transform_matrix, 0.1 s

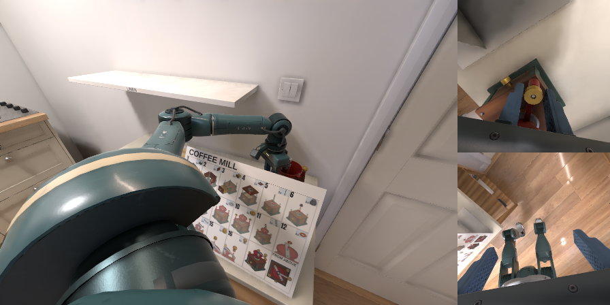R 391 -143 418, 0 0 -100, 0 -100 0, 110. L 456 380 136, 0 -1 -100, 23 97 -1, 29. Base. Head 57 34. Camera 77 74 560, 45 69 -56, 84 -54 0
right matrix: 1.000 0.000 0.000 0.391 0.000 -1.000 0.000 -0.143 0.000 0.000 -1.000 0.418; gripper: 0.110
left matrix: -0.972 0.233 -0.001 0.456 0.233 0.972 -0.010 0.380 -0.001 -0.010 -1.000 0.136; gripper: 0.029
base: 0.000 0.000 0.000
head: 0.998 0.599

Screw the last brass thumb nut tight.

left matrix: -0.994 -0.105 0.005 0.456 -0.105 0.994 -0.001 0.380 -0.005 -0.002 -1.000 0.136
